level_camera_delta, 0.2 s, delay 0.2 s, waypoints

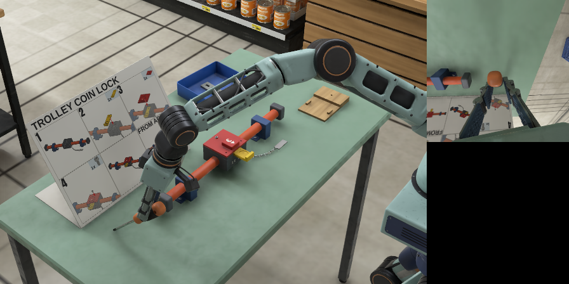R -162 1039 1041, -30 95 11, -38 -1 -93, 29. Base. Camera 2025, 0 63 78, 100 1 0

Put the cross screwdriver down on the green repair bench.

R528551489491500476490 B500500500
